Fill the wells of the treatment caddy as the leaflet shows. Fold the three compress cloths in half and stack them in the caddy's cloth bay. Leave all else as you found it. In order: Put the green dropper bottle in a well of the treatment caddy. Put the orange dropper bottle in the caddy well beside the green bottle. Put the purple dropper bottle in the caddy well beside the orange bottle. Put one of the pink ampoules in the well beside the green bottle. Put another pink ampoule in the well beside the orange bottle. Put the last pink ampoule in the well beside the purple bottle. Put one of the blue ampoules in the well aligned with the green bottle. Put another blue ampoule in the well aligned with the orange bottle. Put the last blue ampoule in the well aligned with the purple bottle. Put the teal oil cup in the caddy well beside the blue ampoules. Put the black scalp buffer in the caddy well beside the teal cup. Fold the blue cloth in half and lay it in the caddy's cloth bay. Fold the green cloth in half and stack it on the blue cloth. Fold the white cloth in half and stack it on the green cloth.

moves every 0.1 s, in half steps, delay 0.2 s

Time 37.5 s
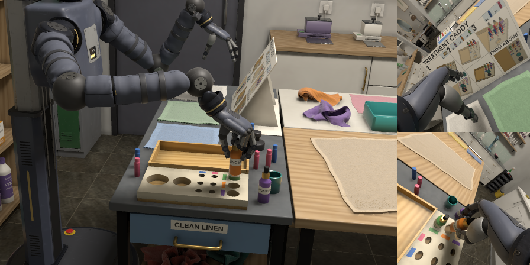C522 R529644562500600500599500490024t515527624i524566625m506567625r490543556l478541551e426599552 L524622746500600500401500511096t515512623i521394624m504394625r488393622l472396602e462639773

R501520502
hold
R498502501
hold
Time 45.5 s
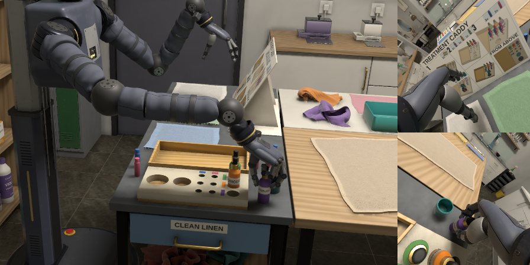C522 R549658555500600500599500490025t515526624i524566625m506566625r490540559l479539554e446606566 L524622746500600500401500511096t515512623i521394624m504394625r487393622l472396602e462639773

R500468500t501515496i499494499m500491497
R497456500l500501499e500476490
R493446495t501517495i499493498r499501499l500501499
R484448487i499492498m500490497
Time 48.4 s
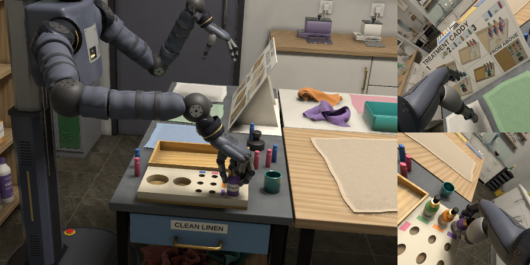C522 R528655551500600500599500490024t515526625i524566625m506566625r490543556l478542551e424603553 L524622746500600500401500511096t515512623i521394624m504394625r487393622l472396602e462639773

hold
R500500500t500513496i499494498m500493497
Rt500504499i500498499m500497499
Rt500499500i500501500m500501500
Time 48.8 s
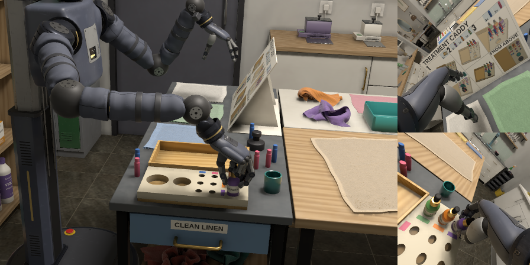C522 R528655551500600500599500490024t515526625i524566625m506566625r490543556l478542551e424603553 L524622746500600500401500511096t515512623i521394624m504394625r488393622l472396602e462639773

Rt500498500i500502500m500502500
Rt500497500i500504500m500503500
Rt500496500i500504500m500504500
Rt500491500i500509500m500510500r500498504l500498504
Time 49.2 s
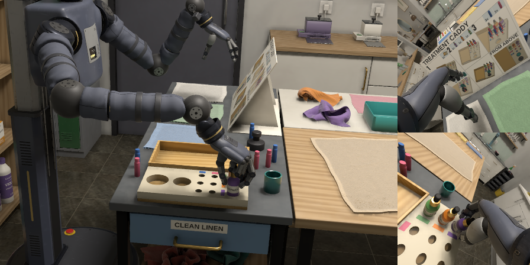C522 R528655551500600500599500490030t515523625i524568625m506568625r490543556l478542551e424604553 L524622746500600500401500511096t515512623i521394624m504394625r487393622l472396602e462639773

Rt500493500r500499503l500499503
Rr500498507l501498506
hold
Rr500500504l500500503
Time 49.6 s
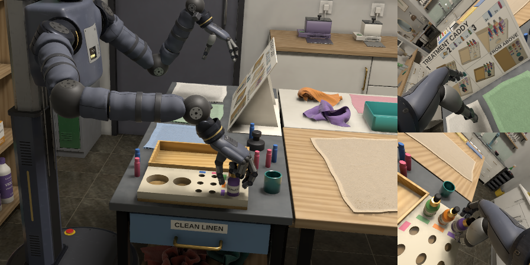C522 R528655551500600500599500490046t514516625i524577625m506578626r490541560l478540555e424604553 L524622746500600500401500511096t515512623i521394624m504394625r488393622l472396602e462639773

R498500501r500500502l500500502
Rr500500502l500500502
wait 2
R500492500
R500482500
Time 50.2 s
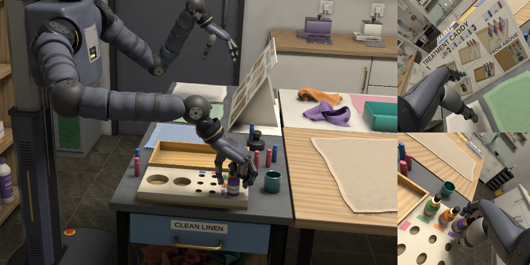C522 R528655551500600500599500490047t514515625i524577625m506578626r490541565l478539559e424604553 L524622746500600500401500511096t515512623i521394624m504394625r488393622l472396602e462639773

R500468500e499480496
R500456500e502480496
R500442500e500482497
R501432502t501505500i500497501m500495500
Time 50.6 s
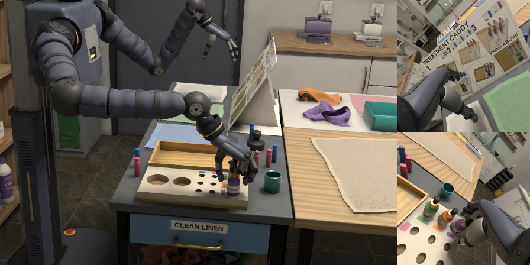C522 R528651551500600500599500490047t514515625i524577625m506578626r490541566l478539559e424601552 L524622746500600500401500511096t515512623i521394624m504394625r488393622l472396602e462639773

R505430509500504500500t501506500i500496501
R508436522500508500500i500495500m500495500
R512458534500518500500t500505500i500494500m500495500
R517482543501528502500t500501500i500498500m500499500
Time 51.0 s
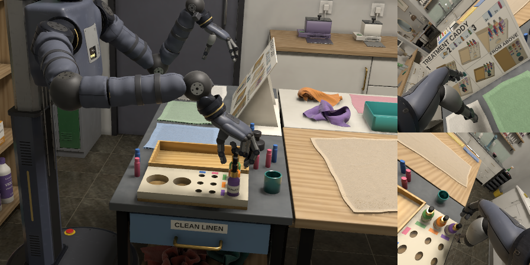C522 R529637552500600500599500488039t515520625i524574626m506574626r490541566l478539559e426597552 L524622746500600500401500511096t515512623i521394624m504394625r487393622l472396602e462639773

R521496550500532500500t500505499i500497499m500497499
R522498555500534500500t500503500i500499500m500498500
R521500558500534500500t500505499i500496499m500497499
R521500558498534501500t500510498i499494499m500495499r500500497l501500498
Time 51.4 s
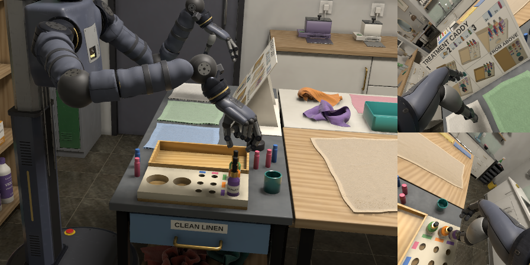C522 R532633562500600500595500468031t515524624i524569625m506570625r490541566l478539559e432597555 L524622746500600500401500511096t515512623i521394624m504394625r488393622l472396602e462639773

R523500556498534501500t500499500i500501500m501500500r500500501l501500500e551498531
R522500555500534500500i500503501
R520502553500534500500r500500502
R519504552500532500500
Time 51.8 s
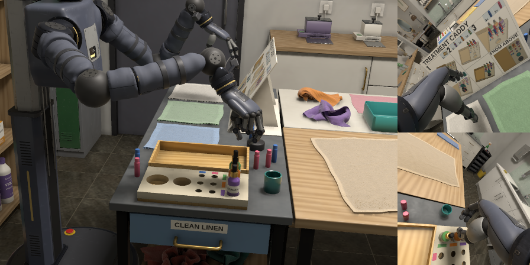C522 R537633574500600500584500445023t515529623i523567625m506567625r490540565l479539559e442598561 L524622746500600500401500511096t515512623i521394624m504394625r488393622l472396602e462639773

R520506553500532500500
R520510553500534500500
R520512553500534500500
R519514552498534501500
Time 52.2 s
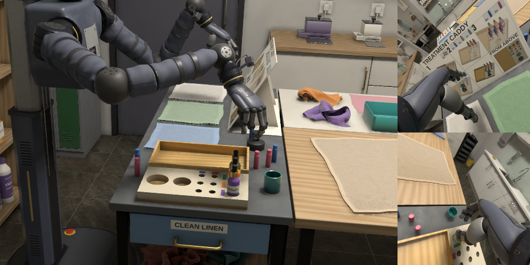C522 R541634585500600500568500426029t515525624i523569626m507569625r490540566l479539559e453599571 L524622746500600500401500511096t515512623i521394624m504394625r488393622l472396602e462639773

R519516552498532501500
R519518549500532500500
R517518543500532500500e537496558
R512518537500530500500e530498553
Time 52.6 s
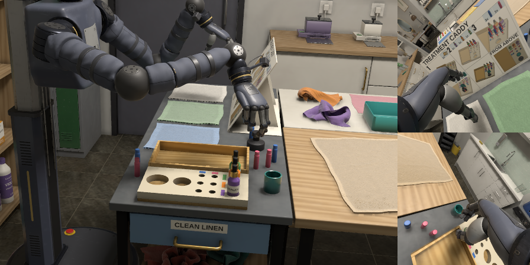C522 R546637596500600500547500412029t515525624i523569626m507569625r490540566l479539559e463600584 L524622746500600500401500511096t515512623i521394624m504394625r488393622l472396602e462639773

R510518528500524500500
R508524522500516500500
R506532516500508500500
R503540510
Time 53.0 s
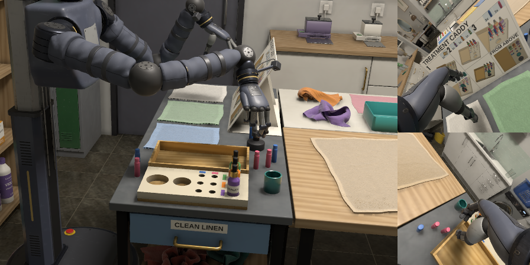C522 R549641603500600500529500404029t515525624i523569626m507569625r490540566l479539559e469601594 L524622746500600500401500511096t515512623i521394624m504394625r487393622l472396602e462639773

R502544506
R501542502
R500542500
R500540500
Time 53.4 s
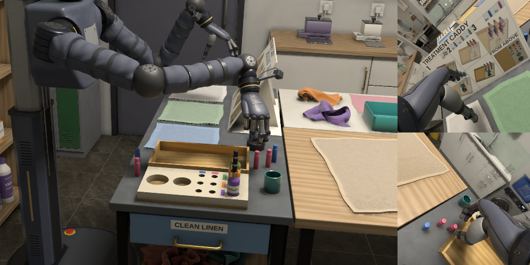C522 R549650605500600500527500404029t515525624i523569626m507569625r490540566l479539559e469605596 L524622746500600500401500511096t515512623i521394624m504394625r487393622l472396602e462639773

R498532501
R500520500
R500508500
hold
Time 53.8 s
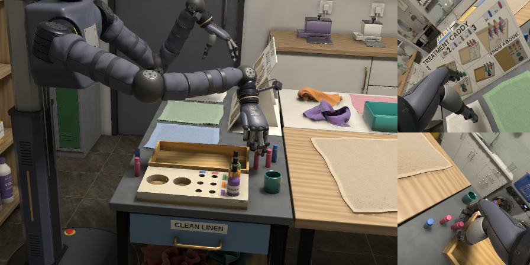C522 R549657605500600500527500404029t515525624i523569626m507569625r490540566l479539559e468608597 L524622746500600500401500511096t515512623i521394624m504394625r487393622l472396602e462639773

hold
R499500498
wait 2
R502500499t500502500i500498500m499499500
Rt500506499i500496499m499497499r500500498l500500499
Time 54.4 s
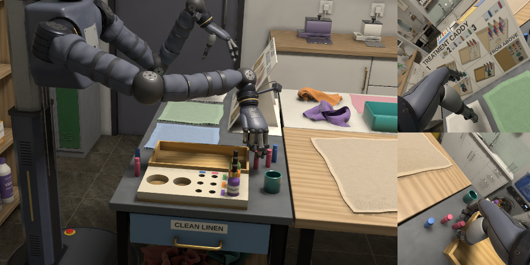C522 R549658605500600500527500404029t515525624i523569626m507569625r490540566l479539559e468609597 L524622746500600500401500511096t515512623i521394624m504394625r487393622l472396602e462639773

Rt500505500i500494500m500495500r500499500l500500501
Ri500495500l500500501
Rt500502501i500496500m500497501r500500501
Rt500503500i500495500m500496500
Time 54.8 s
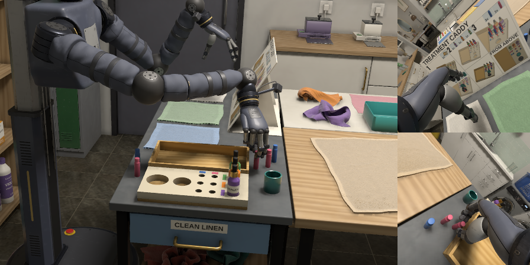C522 R550658605500600500527500404019t515530624i523564626m506564625r490540566l479539560e468609597 L524622746500600500401500511096t515512623i521394624m504394625r487393622l472396602e462639773

Rt500504500i500495500m500495500
Rt500505500i500495500m500495500
Ri500494500m500495500
Rt499504500i500495500m500495500
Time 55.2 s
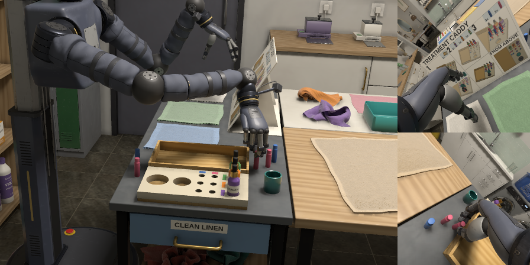C522 R550658605500600500527500404010t516534624i524558626m506559625r490540566l479539560e468609597 L524622746500600500401500511096t515512623i521394624m504394625r487393622l472396602e462639773

Rt500501500i500498500m500499500
Rt500506498i499498499m500498499r500500499l500500499
Rt501511496i499497498m500497497r500500497l500500497
Rt501513496i499495498m499495497
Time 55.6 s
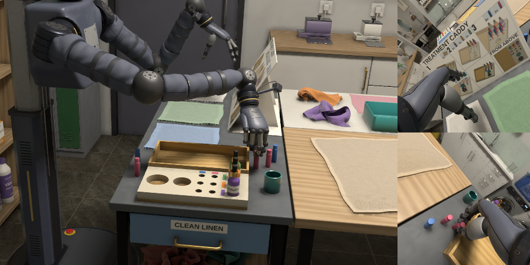C522 R550658605500600500527500404007t515534625i524555626m506558626r490540566l479539560e468608597 L524622746500600500401500511096t515512623i521394624m504394625r488393622l472396602e462639773

Rr500500497l501500497
Ri499494498m499493498r500500497l501501497
Rr500500497
Rm500493497r500500497l500500498
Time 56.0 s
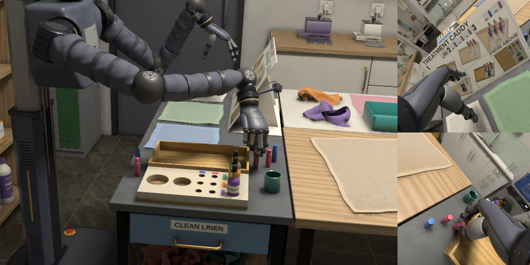C522 R550658605500600500527500404005t516537624i524555626m506558625r490540562l479540556e468609597 L524622746500600500401500511096t515512623i521394624m504394625r487393622l472396602e462639773

R500498500r500500497l500500498
R500490500
R500480500r500501498l500501498
R500466500
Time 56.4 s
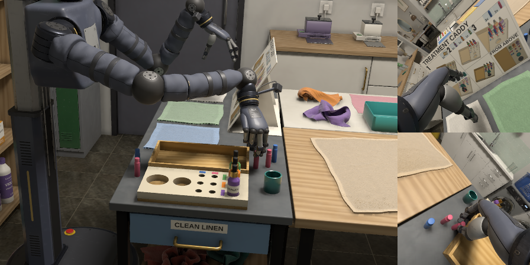C522 R550657605500600500527500404005t516536624i524555625m506558626r491540559l479540553e468608597 L524622746500600500401500511096t515512623i521394624m504394625r488393622l472396602e462639773

R500454500e505474493
R500446500r499501499l500501499
R496444498
R484450490
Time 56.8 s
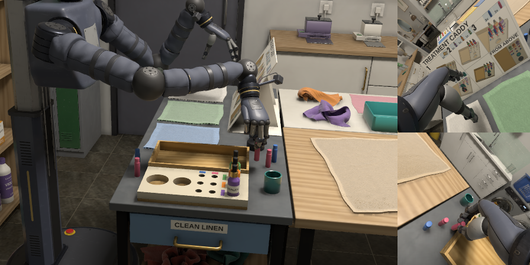C522 R550648605500600500527500404005t516536624i524555625m506558626r490541557l479541552e469604596 L524622746500600500401500511096t515512623i521394624m504394625r487393622l472396602e462639773

R468460480r500501499
R449478467
R436492460
R430498456
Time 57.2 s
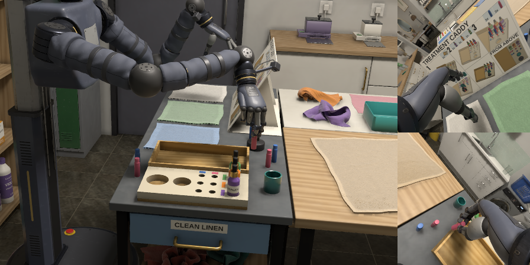C522 R543640601501600500527500404005t516536624i524555625m506558626r490542556l478542551e465602588 L524622746500600500401500511096t515512623i521394624m504394625r487393622l472396602e462639773

R430500456e447506432
R432500452e444502435
R436502447e442500439
R446504441
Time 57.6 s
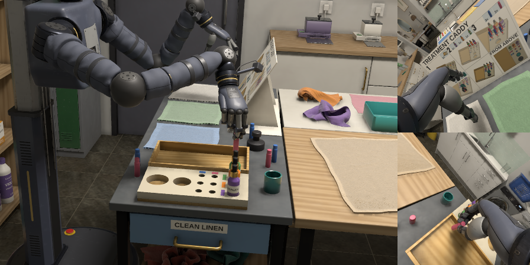C522 R529640592501600500527500404005t516536624i524555625m506558626r490542556l478542551e454604573 L524622746500600500401500511096t515512623i521394624m504394625r487393622l472396602e462639773

R456508437
R469512443
R478516454
R486526470
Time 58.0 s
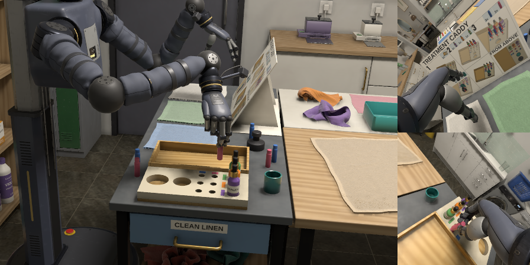C522 R519641579500600500527500404005t516536624i524555625m506558626r490542556l478542551e443604563 L524622746500600500401500511096t515512623i521394624m504394625r488393622l472396602e462639773

R493532485
R496530495
R499522498
hold
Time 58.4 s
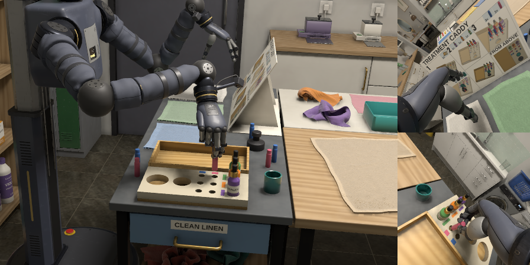C522 R517647575500600500527500404005t516536624i524555625m506558626r490542556l478542551e439606561 L524622746500600500401500511096t515512623i521394624m504394625r487393622l472396602e462639773

R500504500
hold
hold
R503502503493500501500
R502504506487500503500
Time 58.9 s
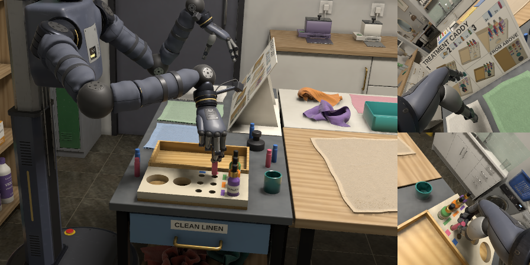C522 R517649575500600500527500404005t516536624i524555625m506558626r490542556l478542551e439606561 L524622746500600500401500511096t515512623i521394624m504394625r487393622l472396602e462639773

R502506506490500503500
R503506503496500501500
R500506500
R499506498t500510497i498494498r500501499
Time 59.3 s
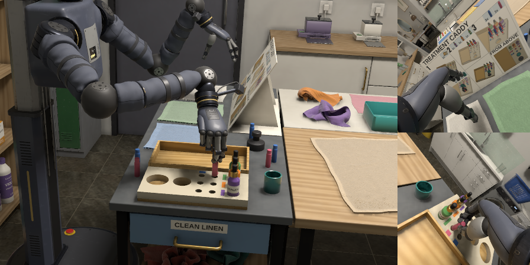C522 R517650575499600493527494404005t516536624i524555625m506558626r490542556l478542551e441607563 L524622746500600500401500511096t515512623i521394624m504394625r488393622l472396602e462639773

R500510500
R500512500
R498514501
R500514500e500500500
